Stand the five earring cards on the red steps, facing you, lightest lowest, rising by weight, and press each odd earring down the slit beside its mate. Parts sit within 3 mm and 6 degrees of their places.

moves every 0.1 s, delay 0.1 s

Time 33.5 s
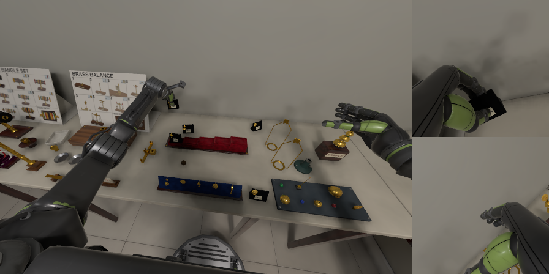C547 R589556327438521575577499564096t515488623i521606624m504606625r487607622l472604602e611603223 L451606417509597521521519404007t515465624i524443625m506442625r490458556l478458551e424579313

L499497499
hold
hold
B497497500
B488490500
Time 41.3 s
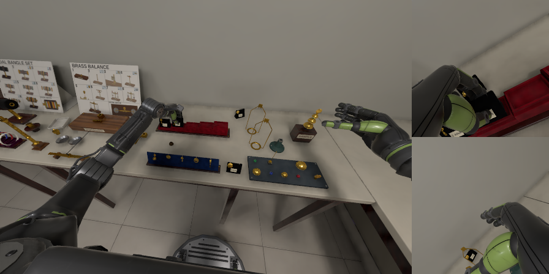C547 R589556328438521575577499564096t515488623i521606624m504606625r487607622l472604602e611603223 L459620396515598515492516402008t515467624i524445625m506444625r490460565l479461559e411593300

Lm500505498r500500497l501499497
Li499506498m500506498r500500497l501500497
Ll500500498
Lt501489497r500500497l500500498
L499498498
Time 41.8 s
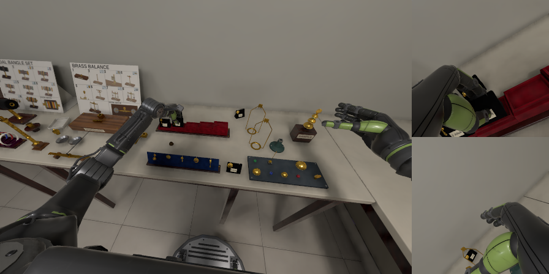C547 R589556328438521575577499564096t515488623i521606624m504606625r487607622l472604602e611603223 L459620396515598515492516402006t515466624i524445625m506445625r490460560l479461555e411593300

L499494498i499504499r500499497l500499498
L499491497
L499489497
L498492498i499504498r500499499l500499499
L499495499
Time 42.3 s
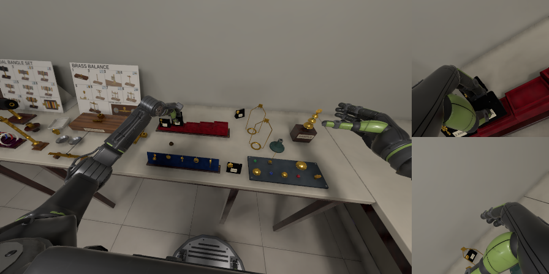C547 R589556327438521575577499564096t515488623i521606624m504606625r487607622l472604602e611603223 L459617395515598515492516402006t515466624i524445625m506445625r490459557l478460552e411592300

L499498499
Lr499499499l500499499
hold
L500499500499501500500
L499500501498502501500
L499501502497503501500
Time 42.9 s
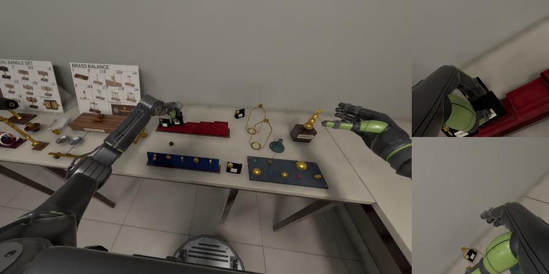C547 R589556327438521575577499564096t515488623i521606624m504606625r487607622l472604602e611603223 L458616395516598514491516402006t515466624i524445625m506445625r490458556l478458551e411591300

L499501502497504501500
L500503502498503501500
L500506500499501500500
L499506499
L499503499
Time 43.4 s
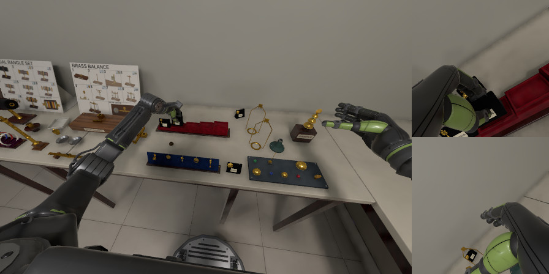C547 R589556327438521575577499564096t515488623i521606624m504606625r487607622l472604602e611603223 L458618396514599509486511402006t515466624i524445625m506445625r490458556l478458551e412590302

hold
hold
hold
L500500499t499489496r500499500
L499502499
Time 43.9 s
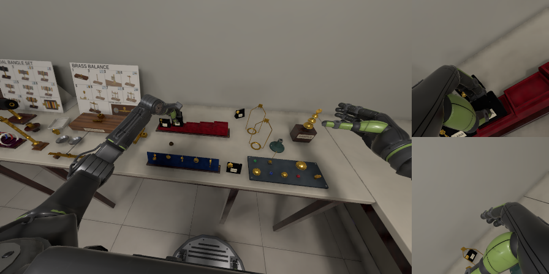C547 R589556327438521575577499564096t515488623i521606624m504606625r487607622l472604602e611603223 L458619396515598509486511402006t515466624i524445625m506445625r490458556l478458551e412590302

L499503499
L499499499
hold
hold
hold
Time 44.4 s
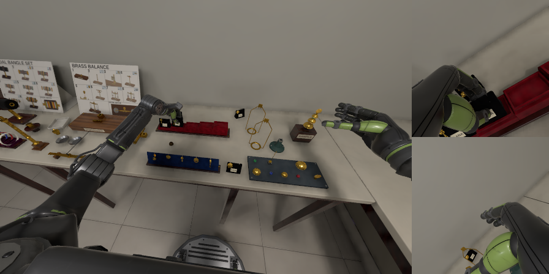C547 R589556328438521575577499564096t515488623i521606624m504606625r487607622l472604602e611603223 L458620396515598509486511402006t515466624i524445625m506445625r490457556l478458551e412591302

hold
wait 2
L498496500
L498492500
L499490499
L500491499t500489497i499503499
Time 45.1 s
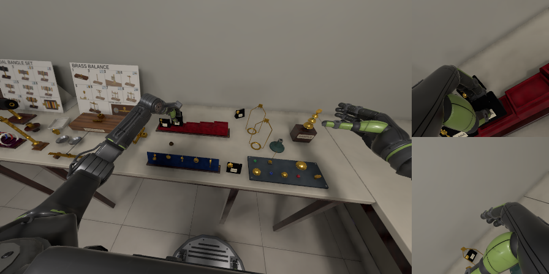C547 R589556327438521575577499564096t515488623i521606624m504606625r487607622l472604602e611603223 L458618396515599509487511402006t515466624i524446625m506445625r490457556l478458551e412590302

hold
hold
L499499499
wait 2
L499500498
L499501497500499500500
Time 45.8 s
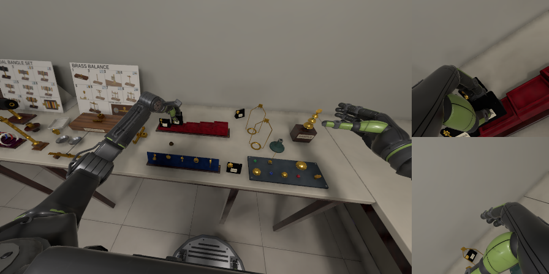C547 R589556327438521575577499564096t515488623i521606624m504606625r487607622l472604602e611603223 L458617396515598509486511402006t515466624i523445625m506445625r490457556l478458551e412589302

L499503498
L499504499
L499503499
hold
hold
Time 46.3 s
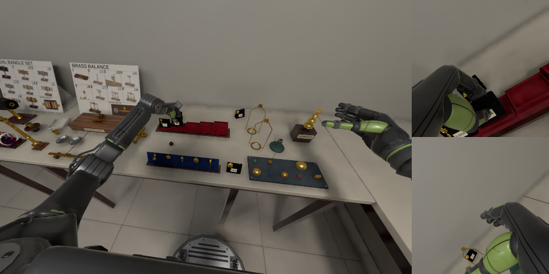C547 R589556327438521575577499564096t515488623i521606624m504606625r487607622l472604602e611603223 L458618396515598509487511401006t515466624i523445625m506445625r490457556l478458551e412590302

hold
L499500499
L499501499
L499502499
L500502499
L500503499
L500503499
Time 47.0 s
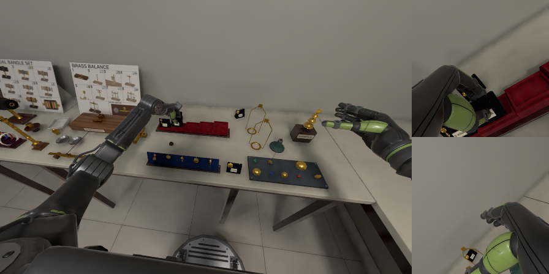C547 R589556327438521575577499564096t515488623i521606624m504606625r487607622l472604602e611603223 L458619396515598509487511401006t515466624i523445625m506445625r490457556l478458551e412591302

L499499499
hold
hold
hold
hold
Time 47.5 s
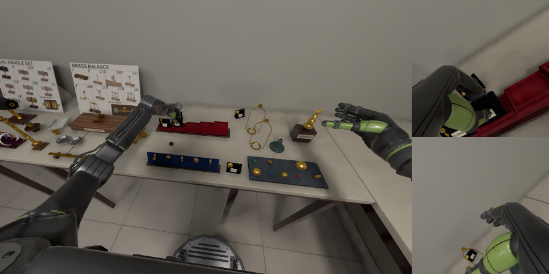C547 R589556328438521575577499564096t515488623i521606624m504606625r487607622l472604602e611603223 L458620396515599509487511401006t515466624i523445625m506445625r490457556l478458551e412591302

hold
Li500502499
Lt500495499i500501500m500502499
Lt500501500i500499500m500499500
Lt500502500i500498500m500498500
Lt500504500i500496500m500496500
